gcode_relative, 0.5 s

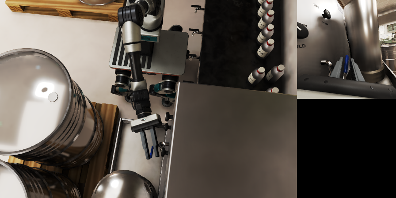R 157 -831 1189, 33 -94 3, -89 -32 -33, 30. Camera 208 -975 2332, -9 32 -94, 99 14 -4

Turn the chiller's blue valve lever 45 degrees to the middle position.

G91 G1 X-16.2 Y30.1 Z5.1 A7.0 B1.0 C0.4 S29.5
